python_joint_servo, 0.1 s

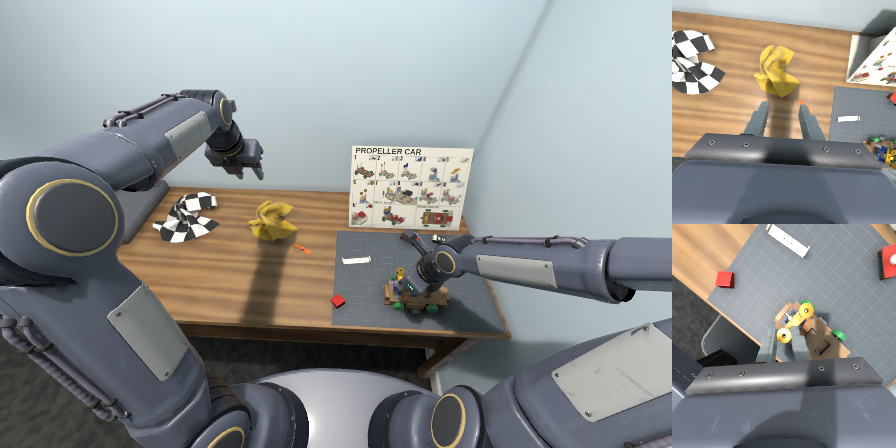R joints 23 17 28 130 -34 26 -15, 383 -163 129, 24 24 -94, 71 -70 0, 20. L joints -30 22 -34 80 -8 57 -1, 569 254 331, 41 0 -91, 0 -100 0, 43. Torso joints 498. Base. Camera 51 4 728, 67 3 -75, 5 -100 0
right.servo_j([0.398, 0.290, 0.492, 2.261, -0.592, 0.450, -0.256])
right.gripper.move(0.020)
left.servo_j([-0.522, 0.376, -0.587, 1.399, -0.142, 0.996, -0.009])
left.gripper.move(0.043)
torso.move(0.498)
base.move(0.000, 0.000, 0.000)

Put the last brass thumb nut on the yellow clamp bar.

right.servo_j([0.386, 0.305, 0.471, 2.267, -0.619, 0.430, -0.235])
right.gripper.move(0.012)
